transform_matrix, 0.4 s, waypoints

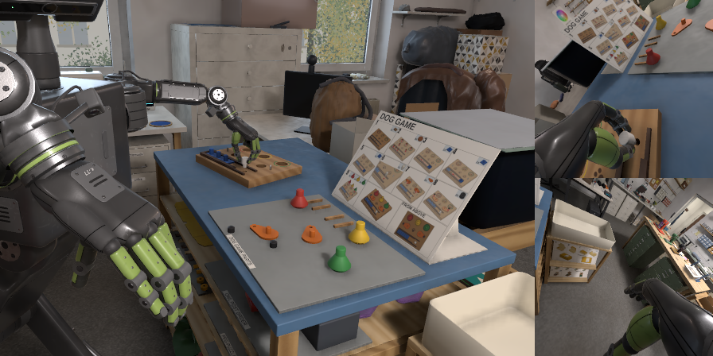R 374 -317 258, 0 0 -100, 100 0 0, 96, tips 15 -12 123, 21 106 124, 4 106 125, -13 107 122, -28 104 102. L 200 646 74, 0 0 -100, -100 -3 0, 17, tips 16 -31 124, 24 -63 125, 7 -63 125, -10 -43 56, -22 -42 51. Base. Camera 594 -638 526, -22 91 -36, 97 25 4
right matrix: 0.001 1.000 -0.001 0.374 1.000 -0.001 0.000 -0.317 0.000 -0.001 -1.000 0.258; gripper: 0.096; thumb: 0.015 -0.012 0.123; index: 0.021 0.106 0.124; middle: 0.004 0.106 0.125; ring: -0.013 0.107 0.122; little: -0.028 0.104 0.102
left matrix: 0.029 -1.000 -0.002 0.200 -1.000 -0.029 -0.002 0.646 0.002 0.002 -1.000 0.074; gripper: 0.017; thumb: 0.016 -0.031 0.124; index: 0.024 -0.063 0.125; middle: 0.007 -0.063 0.125; ring: -0.010 -0.043 0.056; little: -0.022 -0.042 0.051
base: 0.000 0.000 0.000

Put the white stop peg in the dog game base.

right matrix: 0.000 1.000 -0.001 0.375 1.000 0.000 0.000 -0.316 0.000 -0.001 -1.000 0.258
left matrix: 0.029 -1.000 -0.002 0.202 -1.000 -0.029 -0.002 0.645 0.002 0.002 -1.000 0.074; gripper: 0.002; thumb: 0.016 -0.041 0.122; index: 0.023 -0.058 0.123; middle: 0.006 -0.057 0.123; little: -0.021 -0.041 0.052
